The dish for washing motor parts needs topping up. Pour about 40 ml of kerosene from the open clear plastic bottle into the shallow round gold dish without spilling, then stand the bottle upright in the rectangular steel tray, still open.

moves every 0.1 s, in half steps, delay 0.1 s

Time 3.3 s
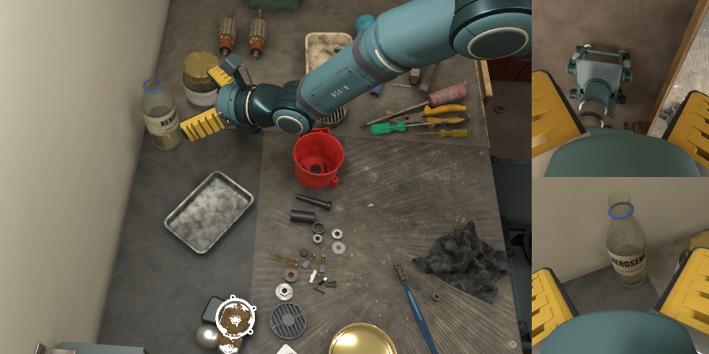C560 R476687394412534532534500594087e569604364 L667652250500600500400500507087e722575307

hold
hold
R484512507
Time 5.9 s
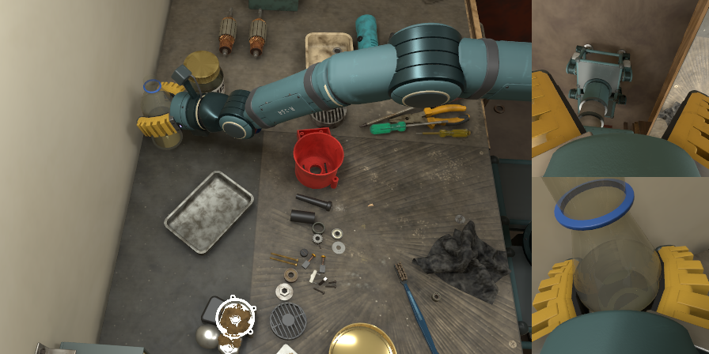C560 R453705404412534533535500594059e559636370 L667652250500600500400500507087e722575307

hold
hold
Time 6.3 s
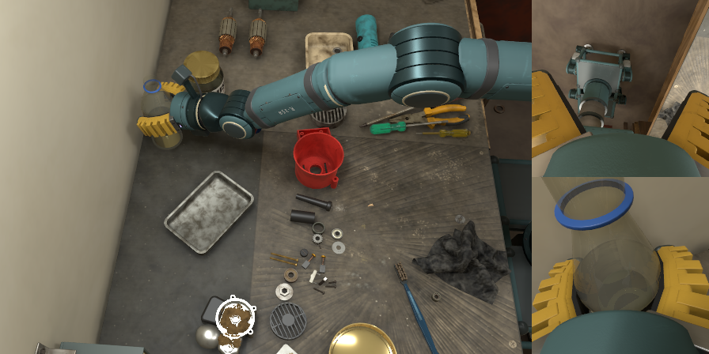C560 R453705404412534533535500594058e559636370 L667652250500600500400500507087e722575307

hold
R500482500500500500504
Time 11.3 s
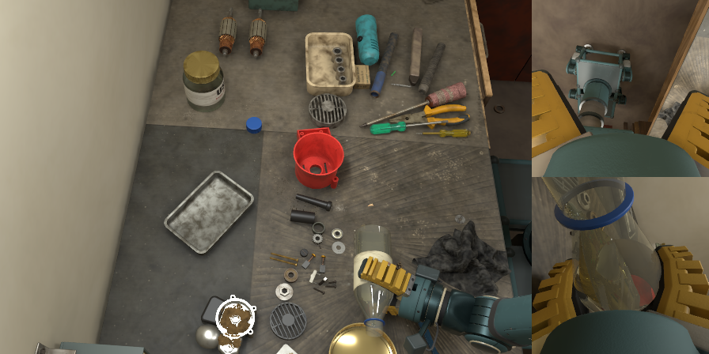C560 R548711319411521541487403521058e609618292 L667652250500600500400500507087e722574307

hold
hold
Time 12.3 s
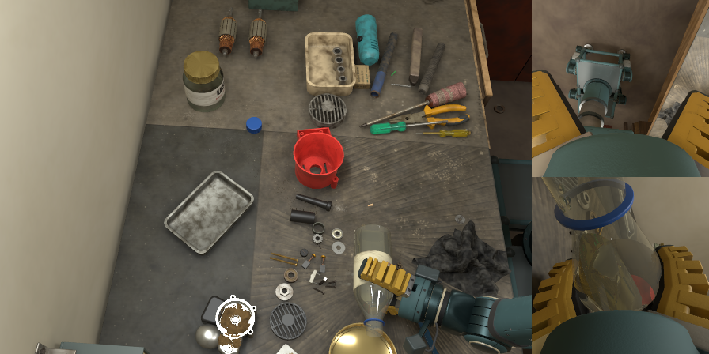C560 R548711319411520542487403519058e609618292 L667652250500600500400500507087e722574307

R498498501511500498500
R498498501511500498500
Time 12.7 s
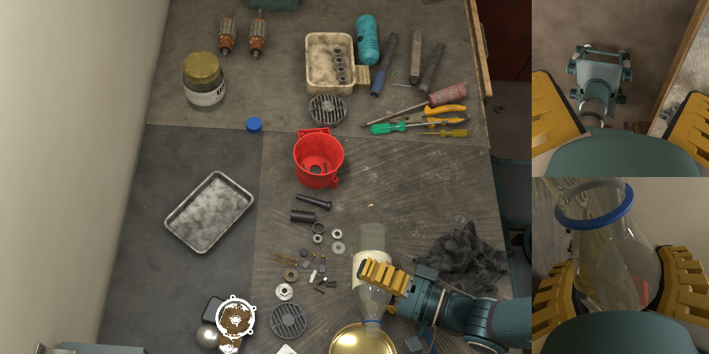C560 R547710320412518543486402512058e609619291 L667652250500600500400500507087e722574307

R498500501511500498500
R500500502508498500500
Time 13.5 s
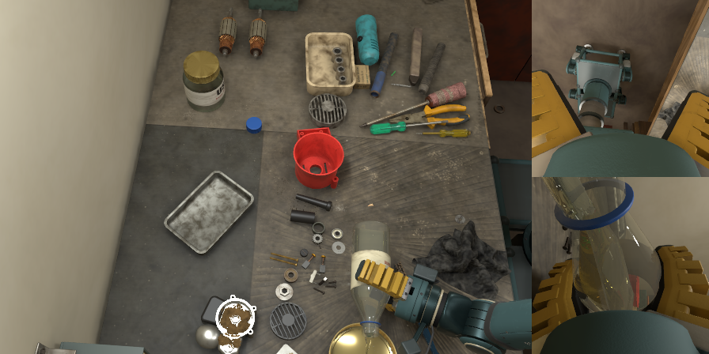C560 R547710320412516544485401505058e609621291 L667652250500600500400500507087e722574307

hold
hold
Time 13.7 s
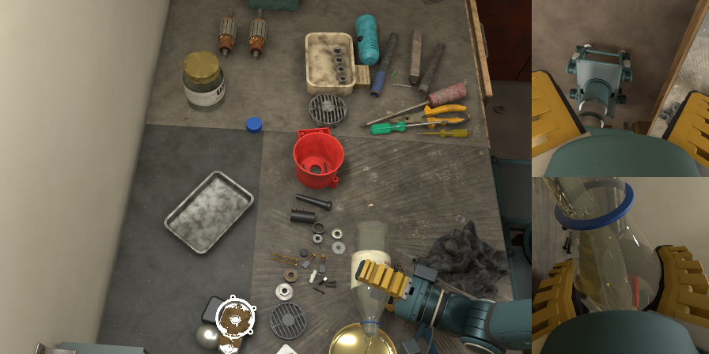C560 R547710320412516544485401505058e609621291 L667652250500600500400500507087e722574307

hold
hold
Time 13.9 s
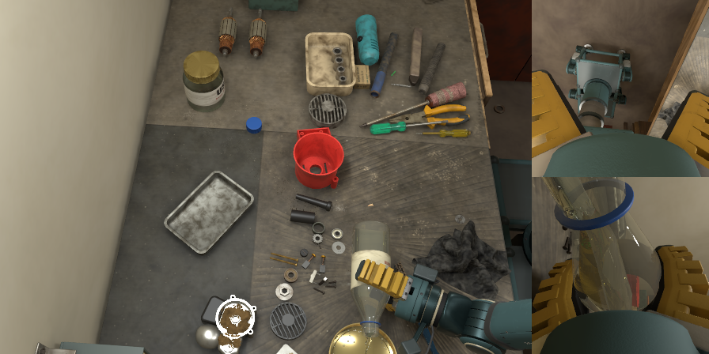C560 R547710320412516544485401505058e609621291 L667652250500600500400500507087e722574307

hold
hold
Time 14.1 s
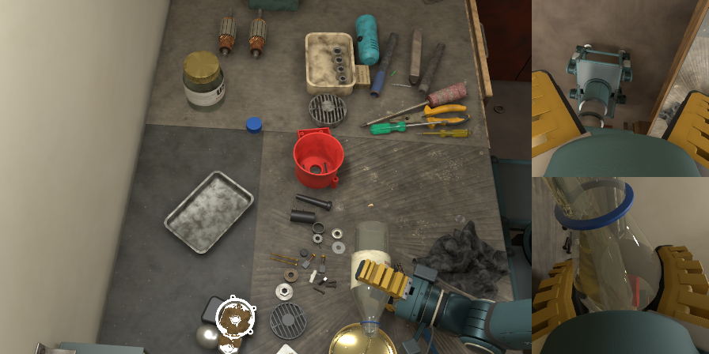C560 R547710320412516544485401505058e609621291 L667652250500600500400500507087e722574307

hold
hold
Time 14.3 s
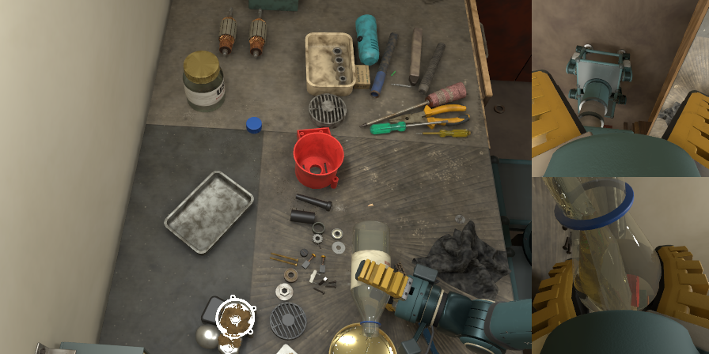C560 R547710320412516544485401505058e609621291 L667652250500600500400500507087e722574307

hold
hold
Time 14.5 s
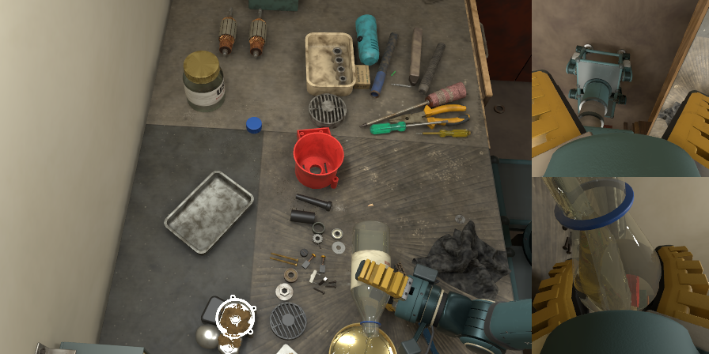C560 R547710320412516544485401505058e609621291 L667652250500600500400500507087e722574307

hold
hold
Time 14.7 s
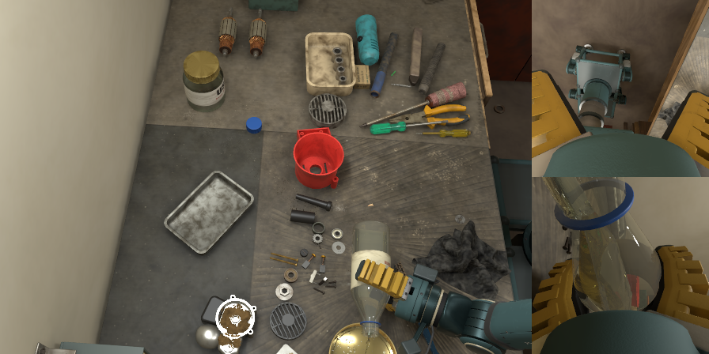C560 R547710320412516544485401505058e609621291 L667652250500600500400500507087e722574307

hold
hold
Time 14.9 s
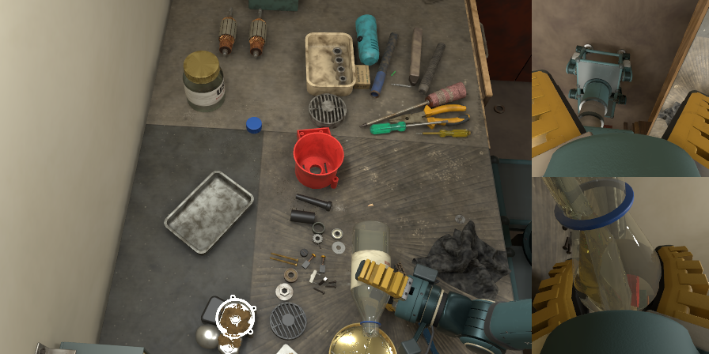C560 R547710320412516544485401505058e609621291 L667652250500600500400500507087e722574307

hold
hold
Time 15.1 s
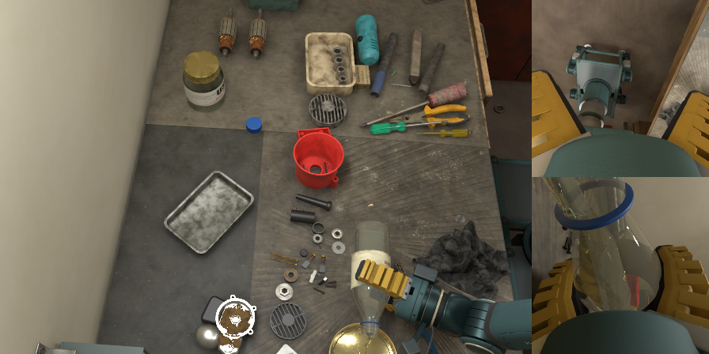C560 R547710320412516544485401505058e609621291 L667652250500600500400500507087e722574307

hold
hold
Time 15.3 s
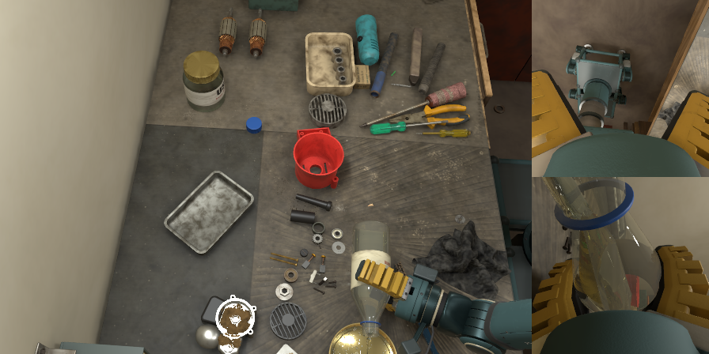C560 R547710320412516544485401505058e609621291 L667652250500600500400500507087e722574307

hold
hold
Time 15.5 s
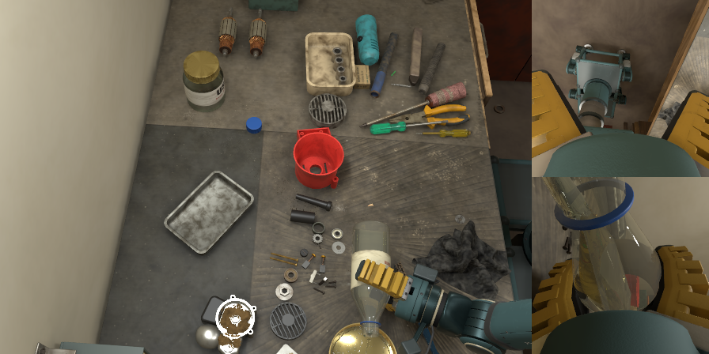C560 R547710320412516544485401505058e609621291 L667652250500600500400500507087e722574307

hold
R500498500491502502500
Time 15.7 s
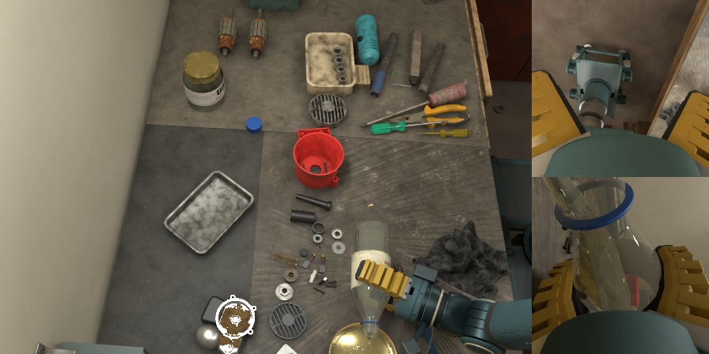C560 R547710320412516544485401505058e609621291 L667652250500600500400500507087e722574307

R500496500481504502500
R502490500474506504500
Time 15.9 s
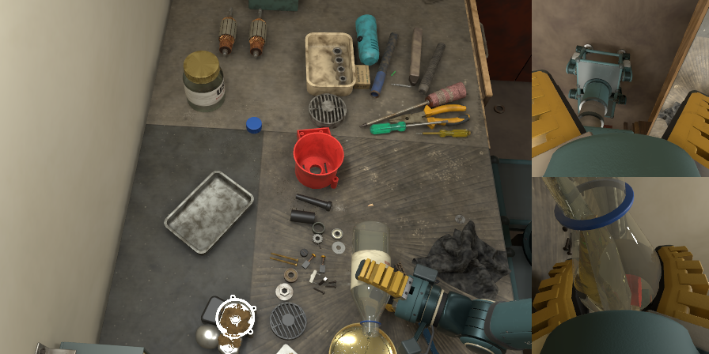C560 R546710320412518544486402512058e609619292 L667652250500600500400500507087e722574307

R502484500470508505500e487466520
R500472500468508505500
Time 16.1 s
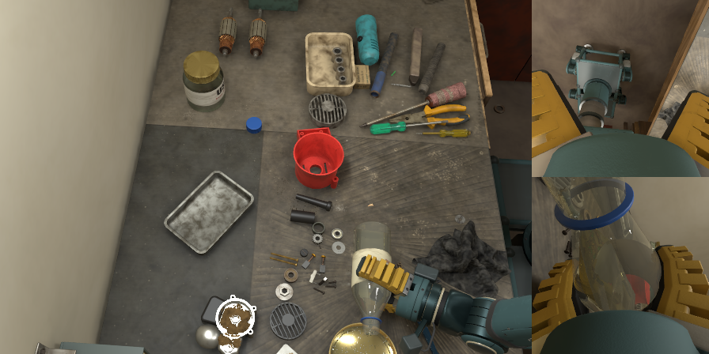C560 R547708320413521544488404524058e608616293 L667652250500600500400500507087e722574307

R495462503466508506500
R486452509465508508500
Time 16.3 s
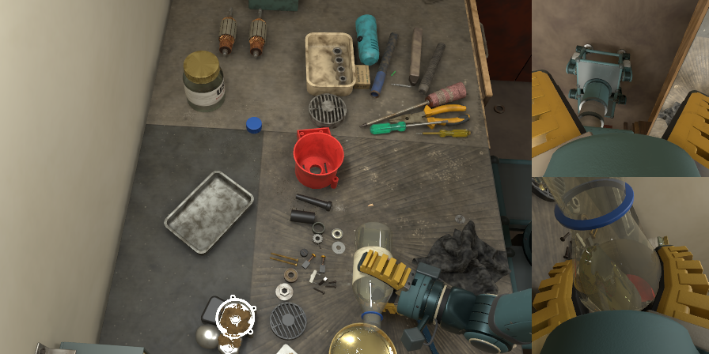C560 R546705320414525544491407536058e607610297 L667652250500600500400500507087e722574307

R472448516465508508500
R455452524468508507500
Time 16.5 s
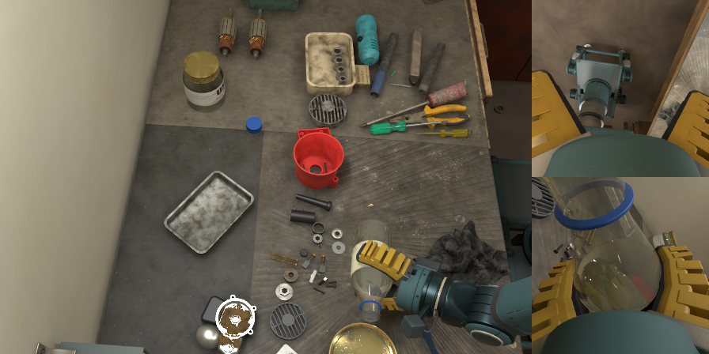C560 R544699322414528543495413549058e605603301 L667652250500600500400500507087e722574307

R440456535467508509500
R428466543467508509500
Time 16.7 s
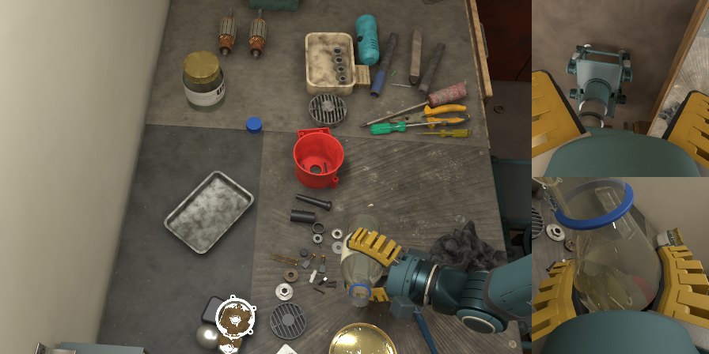C560 R537694325415531542500420559058e602598307 L667652250500600500400500507087e722574307

R419474547467508509500
R414482550469508509500
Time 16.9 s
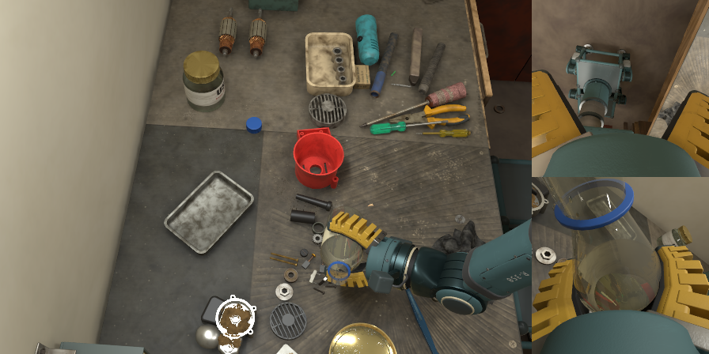C560 R528691330415533541505428569058e598595312 L667652250500600500400500507087e722574307

R410486553469508511500
R410488553469506511500
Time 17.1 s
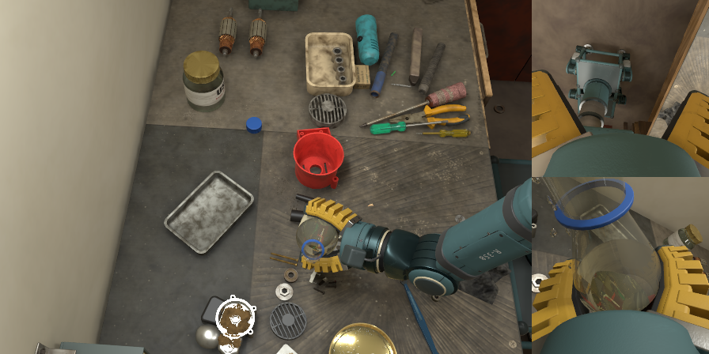C560 R519690336415535539510437577058e594595317 L667652250500600500400500507087e722574307

R412490553471506510500
R412492551471506510500
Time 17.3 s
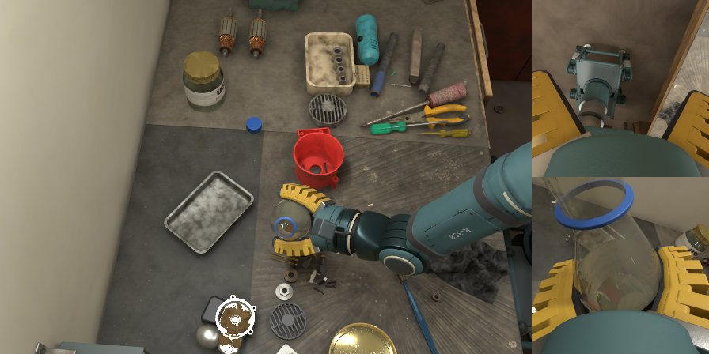C560 R509689342414536537514447583058e589596322 L667652250500600500400500507087e722574307

R410496551471506512500
R410500551468508513500
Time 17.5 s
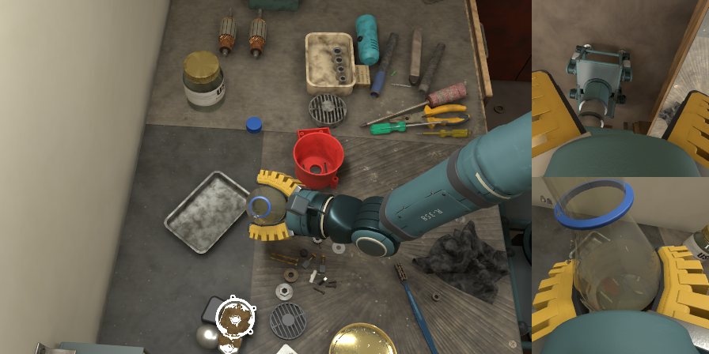C560 R499688348414536536519457588058e584598326 L667652250500600500400500507087e722574307

R417504548468508513500
R426508542468508513500
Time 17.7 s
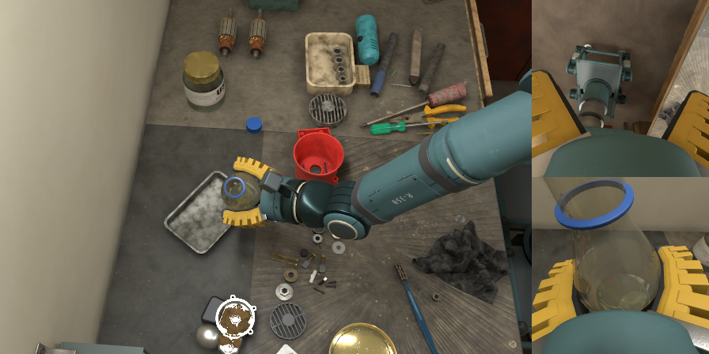C560 R490689353413536534524469592058e580601331 L667652250500600500400500507087e722574307

R438514537468506515500
R455518524470506514500
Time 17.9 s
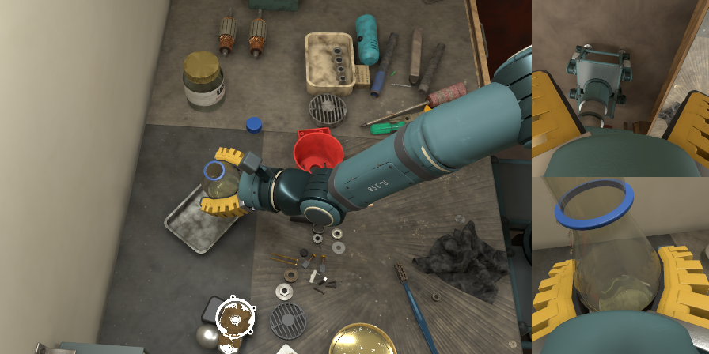C560 R483690357412535532528482594058e576605335 L667652250500600500400500507087e722574307

R472520516474506513500
R485516505481504510500
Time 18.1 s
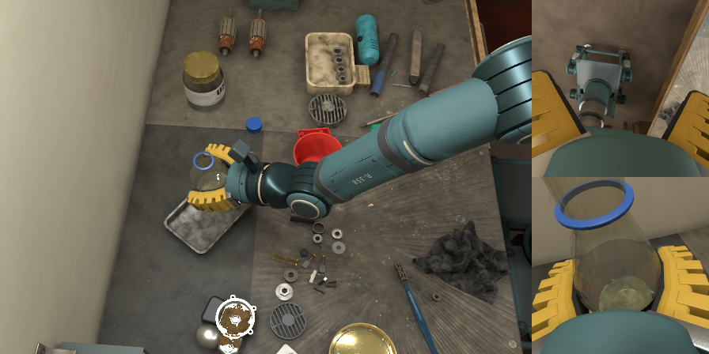C560 R479692359411534531530492595058e573608337 L667652250500600500400500507087e722574307

R493512503486502507500
R498506500491502504500
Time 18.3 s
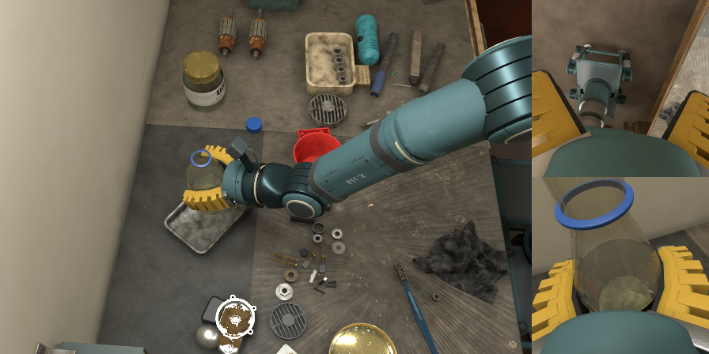C560 R478693359411533530531499595058e572609338 L667652250500600500400500507087e722574307

hold
hold
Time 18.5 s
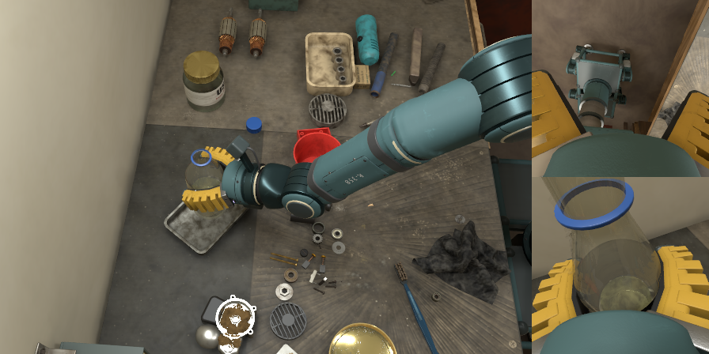C560 R478694359410533530532501595058e572610339 L667652250500600500400500507087e722574307

hold
hold
